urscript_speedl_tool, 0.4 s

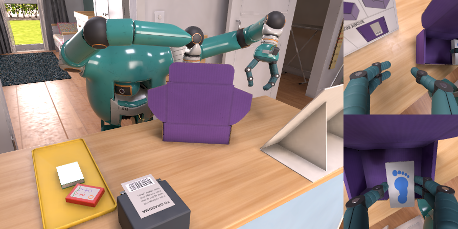R 72 363 865, -1 100 -6, -100 -1 3, 51, tips 0 -33 145, 12 34 147, -12 34 146. L 336 298 922, -18 93 -33, -98 -17 6, 42, tips 0 30 146, 12 -29 146, -12 -29 146. Base. Camera 1269, 1 42 91, 100 -3 0

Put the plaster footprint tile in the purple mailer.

speedl(in_tool([0.015, -0.057, 0.041, 0.00, 0.00, 0.00]), a=5) # right
rq_move(182) # right
set_thumb([0.000, 0.000, 0.000]) # right
set_index([0.000, 0.000, 0.000]) # right
set_middle([0.000, 0.000, 0.000]) # right
speedl(in_tool([0.000, 0.000, 0.000, 0.00, 0.00, 0.00]), a=5) # left
rq_move(170) # left
set_thumb([0.000, 0.000, 0.000]) # left
set_index([0.000, 0.000, 0.000]) # left
set_middle([0.000, 0.000, 0.000]) # left
set_base([0.000, 0.000, 0.000])
